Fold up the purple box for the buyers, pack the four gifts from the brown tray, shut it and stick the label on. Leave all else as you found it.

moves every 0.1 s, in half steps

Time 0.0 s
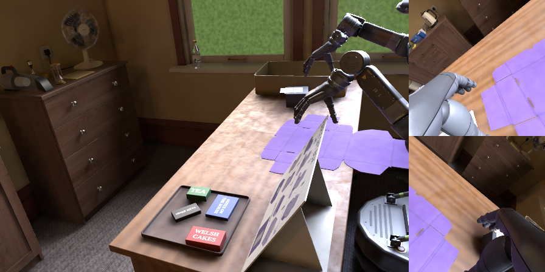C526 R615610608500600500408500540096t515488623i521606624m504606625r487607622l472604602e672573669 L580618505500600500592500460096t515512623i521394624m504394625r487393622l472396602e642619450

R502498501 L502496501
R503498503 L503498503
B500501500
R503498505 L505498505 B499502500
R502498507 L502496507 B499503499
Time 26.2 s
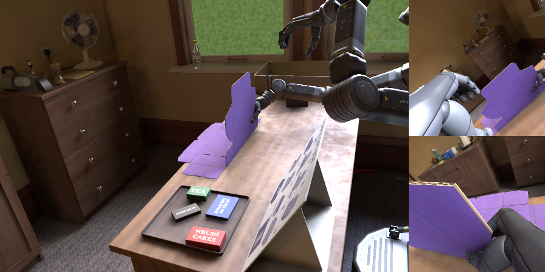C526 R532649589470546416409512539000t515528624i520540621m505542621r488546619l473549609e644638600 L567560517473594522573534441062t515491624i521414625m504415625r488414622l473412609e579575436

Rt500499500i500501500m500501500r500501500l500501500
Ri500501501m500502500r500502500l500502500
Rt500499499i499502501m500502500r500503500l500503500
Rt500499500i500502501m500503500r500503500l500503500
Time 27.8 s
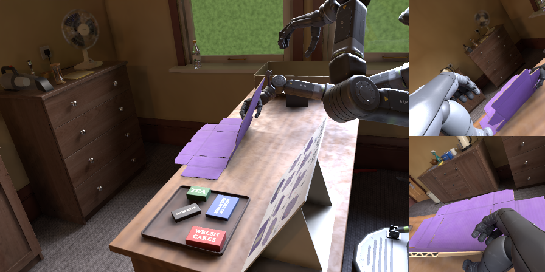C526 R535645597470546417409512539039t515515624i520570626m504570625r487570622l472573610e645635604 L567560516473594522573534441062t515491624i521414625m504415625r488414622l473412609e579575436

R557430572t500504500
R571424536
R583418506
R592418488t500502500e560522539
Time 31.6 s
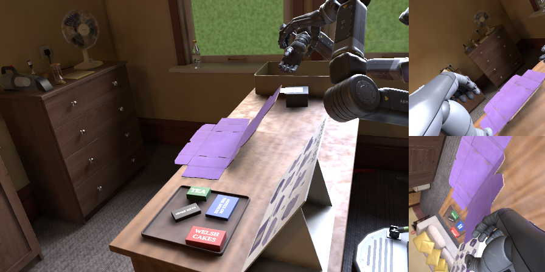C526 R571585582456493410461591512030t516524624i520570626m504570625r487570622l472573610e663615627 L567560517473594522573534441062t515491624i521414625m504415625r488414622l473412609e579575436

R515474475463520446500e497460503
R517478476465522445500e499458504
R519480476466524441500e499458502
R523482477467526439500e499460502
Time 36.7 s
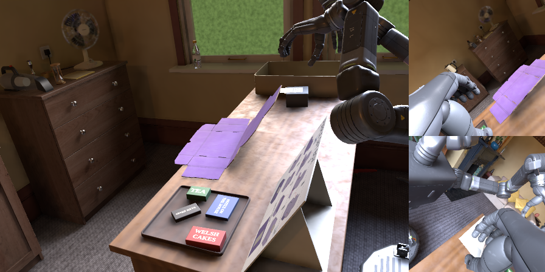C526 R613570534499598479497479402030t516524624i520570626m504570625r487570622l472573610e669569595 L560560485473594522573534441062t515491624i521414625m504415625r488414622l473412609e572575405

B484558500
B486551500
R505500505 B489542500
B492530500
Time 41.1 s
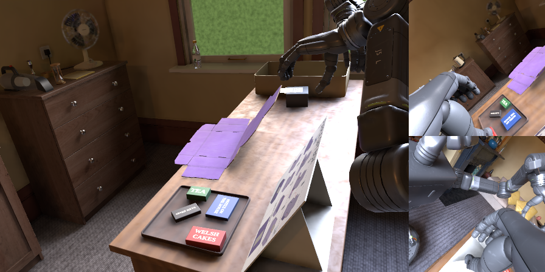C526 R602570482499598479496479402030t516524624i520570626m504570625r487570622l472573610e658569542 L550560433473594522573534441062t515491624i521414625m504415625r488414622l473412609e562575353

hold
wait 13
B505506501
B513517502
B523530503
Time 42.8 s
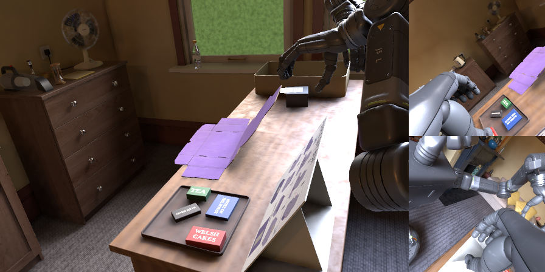C526 R602570481499598479497479402030t516524624i520570626m504570625r487570622l472573610e655569541 L549559433473594522573535441062t515491624i521414625m504415625r488414622l473412609e559575351

B531540504
B536546506
B536546506
B532542505
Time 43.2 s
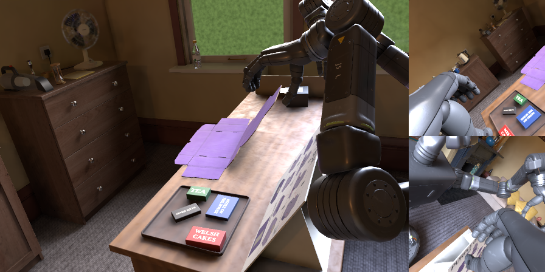C526 R577570469500598479498479402030t516524624i520570626m504570625r487570622l472573610e633569531 L525560420473594521574534442062t515491624i521414625m504415625r488414622l473412609e539576340

B525532503
B516521502
B506509501
B500506500
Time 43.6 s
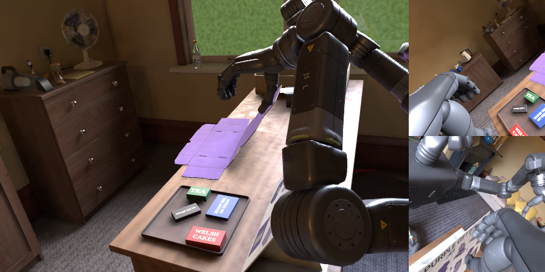C526 R566570463500598480499480402030t516524624i520570626m504570625r487570622l472573610e622569526 L514560413473594521574534443062t515491624i521414625m504415625r488414622l473412609e529575334

B499511500
B499521500
B500530500
B500539500
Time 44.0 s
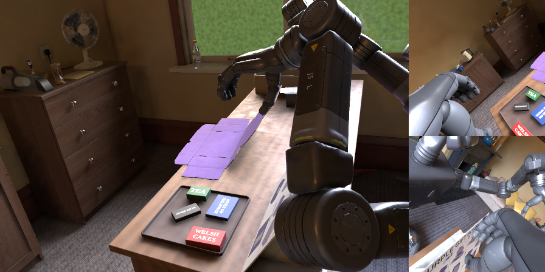C526 R565570460499598479499479402030t516524624i520570626m504570625r487570622l472573610e618569519 L514559410472594521574534442062t515491624i521414625m504415625r488414622l473412609e526576327

B500547500
B499553500
B499558500
B499562500
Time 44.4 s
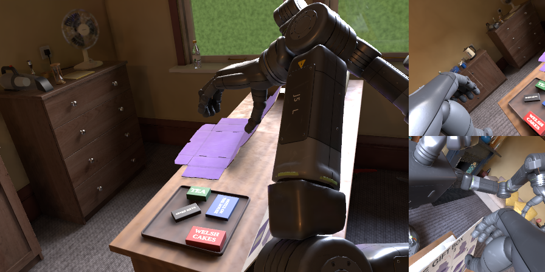C526 R555570438500598479499479402030t516524624i520570626m504570625r487570622l472573610e610569500 L504560389473594521574534443062t515491624i521414625m504415625r488414622l473412609e517575308

B499566500
B499568500
B499571500
B499570500
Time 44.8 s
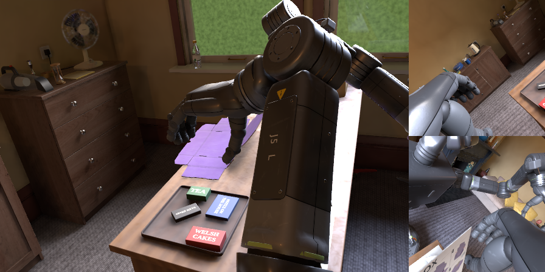C526 R543570413500598479499479402030t516524624i520570626m504570625r487570622l472573610e598569475 L492560363473594521574534443062t515491624i521414625m504415625r488414622l473412609e506575283

B499572500
B499570500
B499568500
B499563501
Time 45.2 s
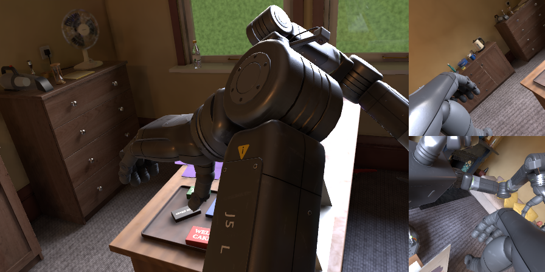C526 R532570389500598479499479402030t516524624i520570626m504570625r487570622l472573610e586569449 L481560340473594521574534443062t515491624i521414625m504415625r488414622l473412609e494575257

B499559500
B499553500
B499547500
B500540501
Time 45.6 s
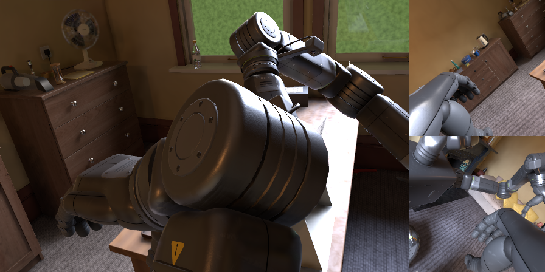C526 R521570366500598480499480402030t516524624i520570626m504570625r487570622l472573610e577569428 L470560316473594521574534443062t515491624i521414625m504415625r488414622l473412609e484575236

B500533500
B500525500
B499516500
B500508500
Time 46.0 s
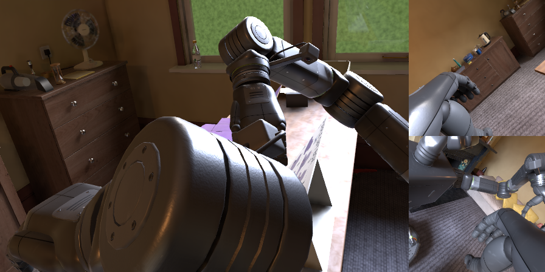C526 R516570356500598479499479402030t516524624i520570626m504570625r487570622l472573610e572569418 L465560306473594521574534443062t515491624i521414625m504415625r488414622l473412609e479575226

B500504496
B502506489
B504511478
B506518469
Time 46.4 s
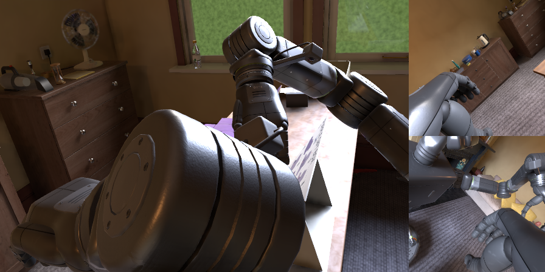C526 R518570357499598479496479402030t516524624i520570626m504570625r487570622l472573610e574569417 L465559309473594522573535440062t515491624i521414625m504415625r488414622l473412609e476575227

B508524459
B509529451
B511533443
B513536435
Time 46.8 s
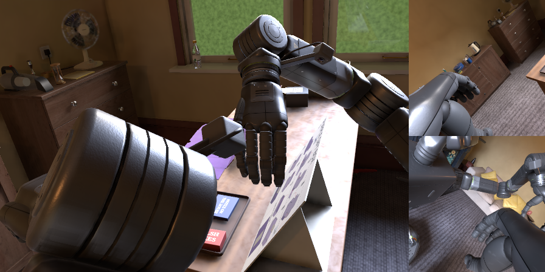C526 R518570357497598479485479403030t516524624i520570626m504570625r487570622l472573610e582569410 L460560315476594525566534433062t515491624i521414625m504415625r488414622l473412609e460575235

B515539429
B516543423
B516546419
B517547416
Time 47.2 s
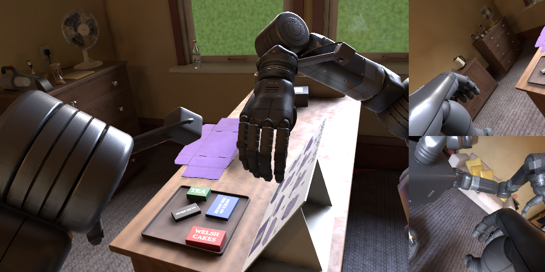C526 R520570360492598481463479410030t516524624i520570626m504570625r487570622l472573610e594569397 L454560332483594530548534419062t515491624i521414625m504415625r488414622l473412609e437575252

B518548415
B519548413
B518547415
B517546417
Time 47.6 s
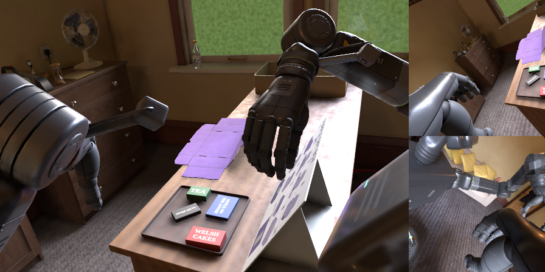C526 R522570361488598483442479421030t516524624i520570626m504570625r487570622l472573610e603569379 L452560351490594533527534410062t515491624i521414625m504415625r488414622l473412609e416575278

B516545420
B516543423
B515541428
B513537434
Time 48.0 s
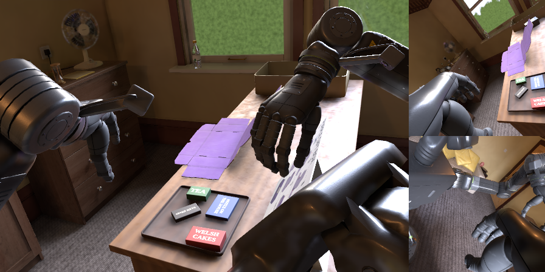C526 R525570362484598487426479436030t516524624i520570626m504570625r487570622l472573610e608569362 L454560367498594534506534406062t515491624i521414625m504415625r488414622l473412609e403575304

B512534440
B510528449
B508524457
B506518467
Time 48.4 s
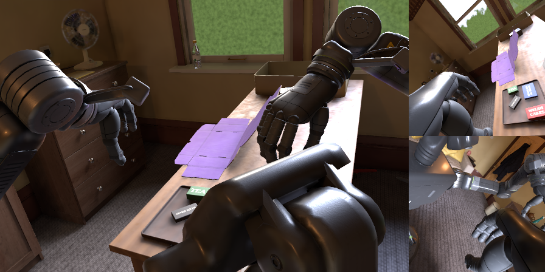C526 R527570362483598489418479447030t516524624i520570626m504570625r487570622l472573610e609569350 L457560378503594534493534406062t515491624i521414625m504415625r488414622l473412609e398575324

B504514476
B502508486
hold
hold
